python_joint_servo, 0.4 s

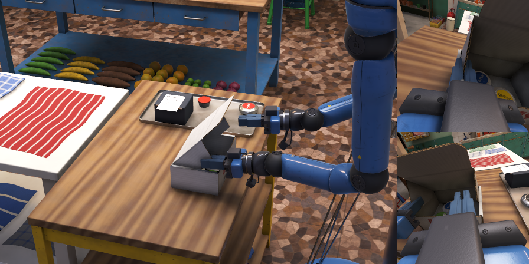R joints -34 -27 107 -102 -25 107, 441 -81 167, 98 17 -8, 17 -99 -2, 5. L joints -30 -15 90 -99 -31 106, 510 102 112, 99 2 -14, 3 -100 2, 6. Torso joints 736. Base. Camera 64 1581 1184, 26 -81 -53, -96 -29 -1
right.servo_j([-0.601, -0.476, 1.860, -1.783, -0.440, 1.860])
right.gripper.move(0.005)
left.servo_j([-0.517, -0.258, 1.574, -1.721, -0.543, 1.853])
left.gripper.move(0.006)
torso.move(0.736)
base.move(0.000, 0.000, 0.000)

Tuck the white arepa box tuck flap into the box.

right.servo_j([-0.412, -0.537, 2.100, -2.064, 0.045, 2.058])
right.gripper.move(0.000)
left.servo_j([-0.518, -0.257, 1.573, -1.721, -0.544, 1.852])
left.gripper.move(0.004)
